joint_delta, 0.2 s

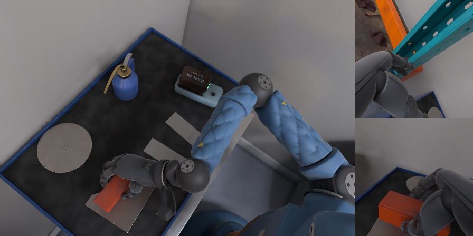R joints 109 19 -84 112 48 -74 106, 551 75 71, 20 47 -86, 97 -1 22, 37, tips 16 18 124, 26 72 125, 6 71 124, -15 70 121. L joints 33 120 42 132 -77 81 -19, 393 284 328, 81 -48 -32, -36 -86 37, 96, tips 17 13 122, 29 -106 124, 6 -107 125, -18 -107 121. Torso joints 245. Camera 425 119 739, 15 -40 -90, -81 -57 12

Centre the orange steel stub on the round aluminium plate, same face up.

R515485509397536538432485t505540487i498477493m500489496r500494498 L500500500499501500499500 T499
